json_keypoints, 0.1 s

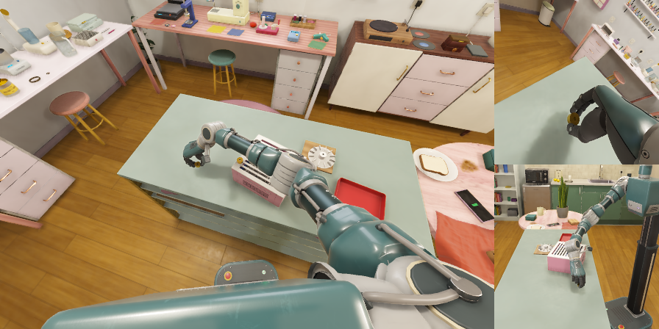R 560 180 60, 0 1 -100, 12 99 1, 19, tips 15 27 125, 24 60 125, 7 62 126, -10 42 60, -21 40 54. Base. Head -5 58. Camera 123 -7 729, 53 -5 -85, -9 -100 0
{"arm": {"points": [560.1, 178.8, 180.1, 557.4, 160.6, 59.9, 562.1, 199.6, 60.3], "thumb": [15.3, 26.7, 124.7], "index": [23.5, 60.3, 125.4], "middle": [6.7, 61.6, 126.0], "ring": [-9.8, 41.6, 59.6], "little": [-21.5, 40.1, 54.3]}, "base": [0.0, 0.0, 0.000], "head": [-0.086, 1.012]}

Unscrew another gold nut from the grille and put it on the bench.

{"arm": {"points": [557.2, 186.7, 155.6, 555.6, 176.1, 35.5, 559.4, 200.0, 35.7], "thumb": [15.3, 32.8, 122.7], "index": [23.2, 58.6, 124.8], "middle": [6.4, 57.2, 124.0], "ring": [-9.8, 41.6, 59.4], "little": [-20.9, 40.2, 54.1]}, "head": [-0.084, 1.009]}
